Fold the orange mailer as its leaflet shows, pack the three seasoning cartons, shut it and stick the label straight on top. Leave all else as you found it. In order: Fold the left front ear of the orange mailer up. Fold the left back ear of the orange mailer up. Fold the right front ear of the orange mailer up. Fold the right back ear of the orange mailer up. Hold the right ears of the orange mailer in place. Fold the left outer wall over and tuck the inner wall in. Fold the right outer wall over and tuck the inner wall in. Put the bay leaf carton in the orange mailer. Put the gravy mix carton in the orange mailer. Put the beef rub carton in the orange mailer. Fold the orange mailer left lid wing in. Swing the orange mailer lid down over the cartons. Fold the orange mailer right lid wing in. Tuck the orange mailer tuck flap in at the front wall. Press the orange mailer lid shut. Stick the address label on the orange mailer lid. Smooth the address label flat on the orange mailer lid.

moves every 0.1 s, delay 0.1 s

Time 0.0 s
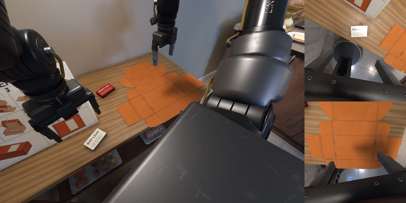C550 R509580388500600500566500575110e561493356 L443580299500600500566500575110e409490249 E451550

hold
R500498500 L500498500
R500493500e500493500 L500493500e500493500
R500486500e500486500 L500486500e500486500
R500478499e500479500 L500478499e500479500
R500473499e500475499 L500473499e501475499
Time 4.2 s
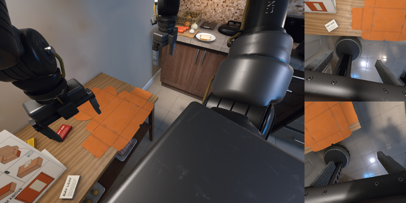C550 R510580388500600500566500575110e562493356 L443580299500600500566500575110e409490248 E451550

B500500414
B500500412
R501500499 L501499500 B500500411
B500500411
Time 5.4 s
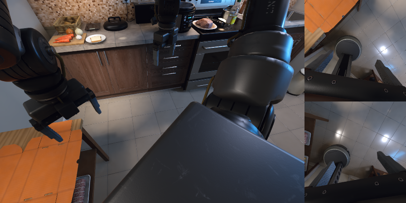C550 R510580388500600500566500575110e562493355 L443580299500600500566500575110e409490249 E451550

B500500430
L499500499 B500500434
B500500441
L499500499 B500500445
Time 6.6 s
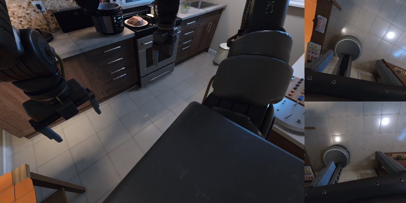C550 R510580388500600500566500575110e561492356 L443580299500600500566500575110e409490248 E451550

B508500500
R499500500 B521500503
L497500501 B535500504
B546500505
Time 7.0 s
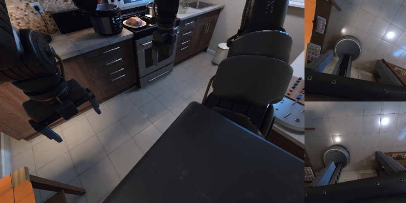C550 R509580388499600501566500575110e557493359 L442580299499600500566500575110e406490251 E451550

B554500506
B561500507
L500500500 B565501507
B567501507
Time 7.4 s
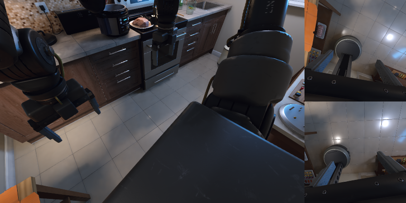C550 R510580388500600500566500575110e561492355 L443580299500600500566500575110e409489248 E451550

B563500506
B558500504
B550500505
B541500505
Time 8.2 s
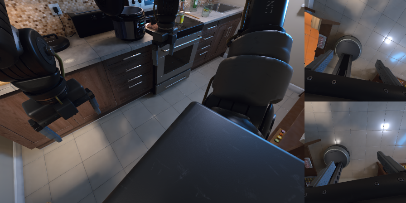C550 R510580388500600500566500575110e562492355 L443580299500600500566500575110e410489247 E451550

B499500518
B500500528
R496501501 B500500538
R495501501 B500500546
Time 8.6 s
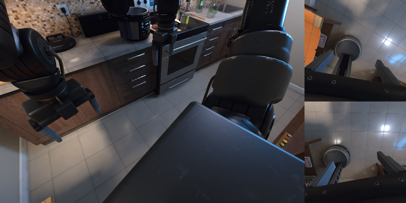C550 R509580388500600500566500575110e558492357 L443580299500600500566500575110e408490247 E451550

L498500499 B500500554
R500498498 L500499497 B500500561
B500500567
R499499499 B500500572
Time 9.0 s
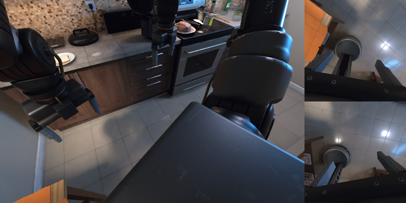C550 R509580388500600500566500575110e561492356 L442580299500600500566500575110e409490248 E451550

B500500578
R498500500 B500500581
B500500584
B500500586
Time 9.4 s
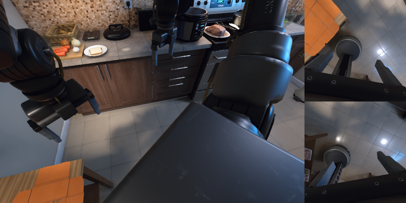C550 R509580388500600500566500575110e556492357 L442580299500600500566500575110e408489245 E451550

B500500585
B500500584
R500500500 B500500582
B500500580
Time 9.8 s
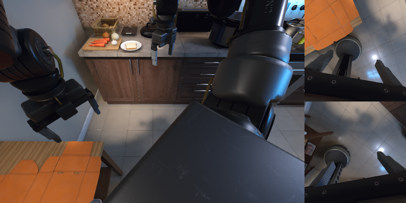C550 R509580388500600500566500575110e561492356 L442580299500600500566500575110e409490248 E451550

B500500576
B500500571
B500500566
B500500557
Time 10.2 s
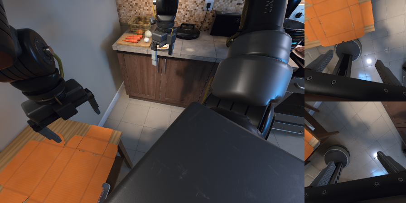C550 R509580388500600500566500575110e558492357 L442580299500600500566500575110e409490246 E451550

R502500500 B500500551
B500500541
L501500500 B500500532
B500500523
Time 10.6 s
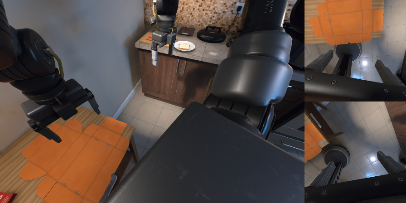C550 R509580388500600500566500575110e560492356 L443580299500600500566500575110e409490247 E451550

R502500500 B500500515
R502500500 L501500501
hold
hold
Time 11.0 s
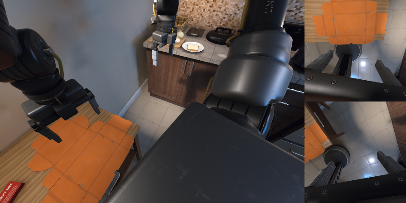C550 R509580388500600500566500575110e561492356 L443580299500600500566500575110e409490249 E451550

hold
hold
hold
E504501
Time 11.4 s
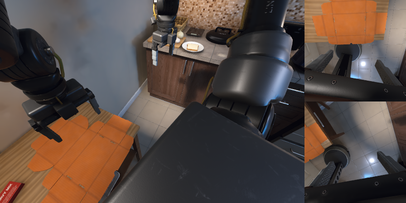C550 R509580388500600500566500575110e561492356 L443580299500600500566500575110e409490248 E451550

E521504
E551509
E587516
E618522
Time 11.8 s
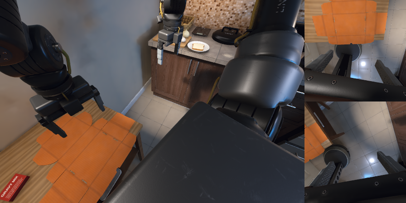C551 R520580387500600500571500570110e569492351 L447580303500600500571500570110e410489255 E455550

E637525
E642526
E632524
E609520
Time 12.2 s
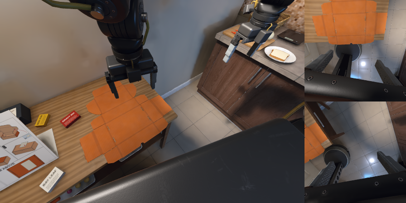C556 R593578356500600500597500525110e618491300 L488579319500600500597500525110e432488296 E485556

E574514
hold
hold
hold
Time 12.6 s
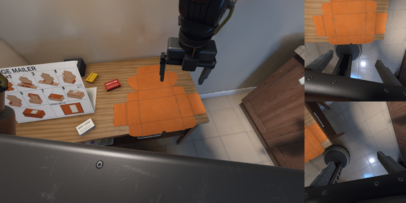C561 R631577312500600500599500487110e634490251 L520578317500600500599500488110e459487317 E507560

hold
hold
hold
L499501500500497500497
L493507498501482500500
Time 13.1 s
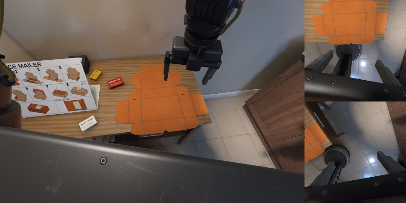C561 R632577309500600500599500485110e634490249 L522578317500600500599500487110e461487317 E508560

L486514496501465500493
L481519494501453500500
L480520495501451500497
L480520495502451500500
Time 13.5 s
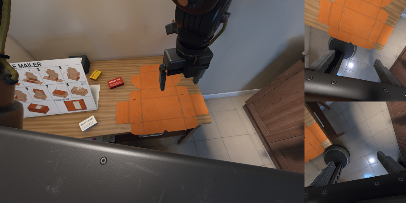C561 R633577309500600500599500485110e634490249 L516584315500600501593500538100e458492323 E508560

L481520494502450500496
L481520494502450500500e493513512
L481520494501450499497e493513511
L480520494501450499500
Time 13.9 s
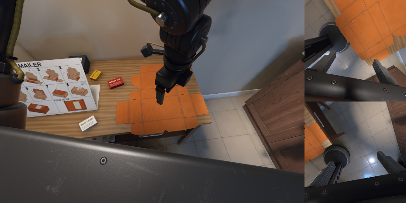C561 R632577309500600500599500485110e634490249 L510591313498600503558498582093e456496327 E508560

L481519494501450499497
L481519494501450499500
L481520494501450499496
L481520494500450499500
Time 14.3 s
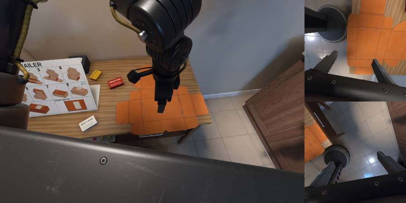C561 R633578309500600500599500485110e634490249 L502598311498600503496497600086e453502331 E508560

L481520494500450500497e493514509
L480520495500450500500e493512507
L480520494501449500497
L481519494500450499500
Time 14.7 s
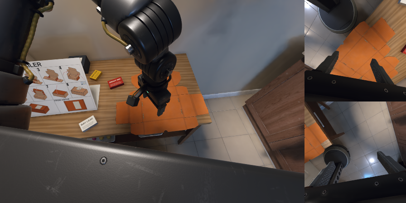C561 R632577309500600500599500485110e634490249 L494607309497600502430497571080e450509335 E508560

L481519494500450500496
L481520495500449500500
L481520494500449500497e493515507
L481520494500449500500e492514506
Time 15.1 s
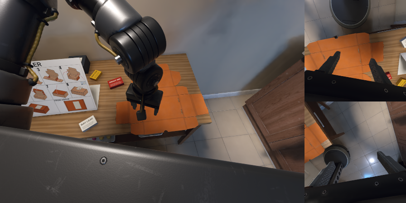C561 R633577309500600500599500485110e634490249 L488613307497600500402497520073e447514338 E508560

L481519494500449501496
L481520494499449501500
L481519494499449501497
L480520494499449502500
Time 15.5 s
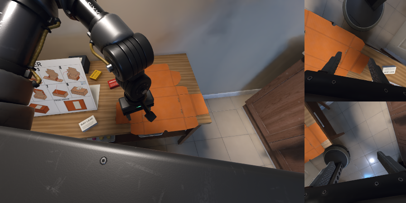C561 R632577309500600500599500485110e634490249 L481621305497600497410496456066e444520341 E508560

L481520494499449502497e490516505
L481520494499449503500
L481519495499448503496
L481519494499447504500
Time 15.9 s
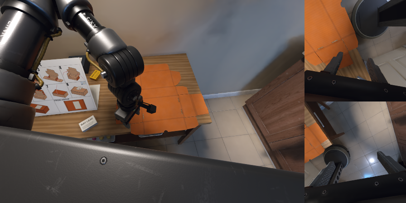C561 R632577309500600500599500485110e634490249 L474628302497600494458494410059e439527343 E508560

L481519495499448504497
L481520494499448504500
L482519495499451504500e483517503
L488512496499467503500
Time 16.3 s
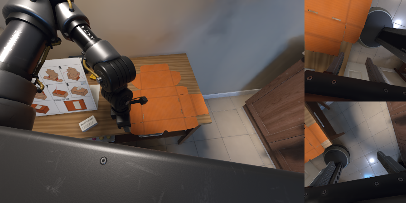C561 R633577309500600500599500485110e634490248 L466636300497600491526492404056e433535345 E508560

L495505498
hold
hold
hold
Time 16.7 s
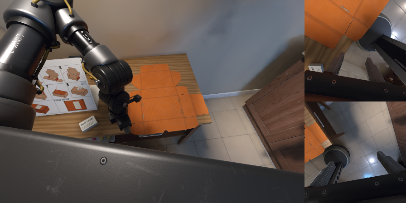C561 R632577309500600500599500485110e634490249 L464638299497599489545492411056e430538345 E508560

L500499500500500500500
R501500499
R504502496501501501500
R508505493502502503500 L500500500
R512508490503503504500e511510482
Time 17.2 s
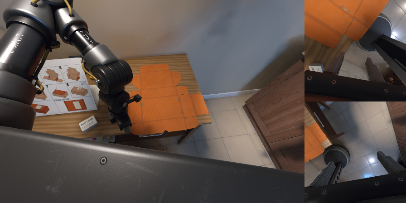C561 R633578309500600500599500485110e635490248 L464638299497599489545492411056e431537345 E508560

R514511489504503505500e513513478
R515514487505504506500e515518475
R514519486506504507500e519525471
R513524485506504508500e520530470
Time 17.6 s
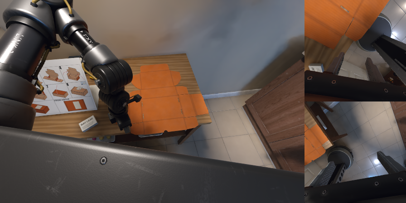C561 R638581305493600505598508481110e639495240 L464638300497599489545492411056e430537345 E508560

R509531486507503510500e521537470
R504536487507502511500e521543471
R497542491508501513500e520549473
R489547496508500514500e519556479
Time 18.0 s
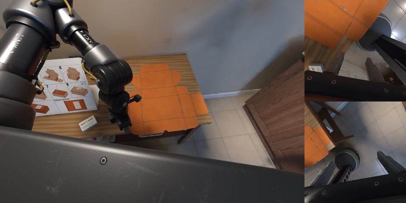C561 R642594299480597516595524479110e649513226 L464638300497599489545492411056e430537345 E508560

R479551503509498515500e517563485
R468553510509496515500e515568492
R455553518510493515500e512572501
R443550525510490515500
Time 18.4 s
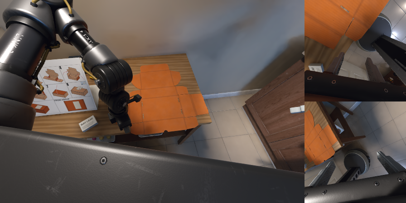C561 R635611300463589525589542484110e654532222 L464638300497599489545492411056e430537345 E508560

R431546532511487515500e502571525
R421540536511485514500e497567536
R412531539511482513500e492559549
R403523539512479511500e486554559
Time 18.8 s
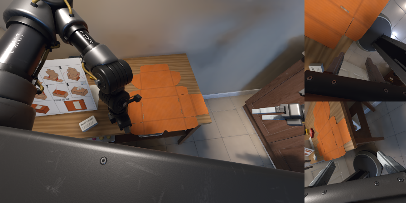C561 R610629311442576529580560504110e655559231 L464638300497599489545492411056e430538345 E508560

R399514537512477509500e481543567
R397507532513475506500e475533573
R398501527514474503500e470520578
R402497519514473501500e466508578
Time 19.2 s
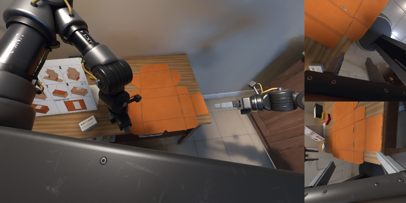C561 R568636326424563517564565541110e645578263 L464638299497599489545492411056e430537345 E508560

R408495511514472498500e462497577
R416494505515472496500e458487575
R426495501515472493500e455477571
R438497497515473491500e453469565
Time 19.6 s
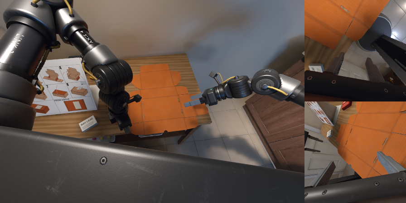C561 R537635330422563503547555569110e634577285 L464638299497599489545492411056e431537345 E508560

R449499495515474489500e453463557
R461502494515476488500e454459548
R472504495514478487500e455458540
R482505497514480487500e456456533
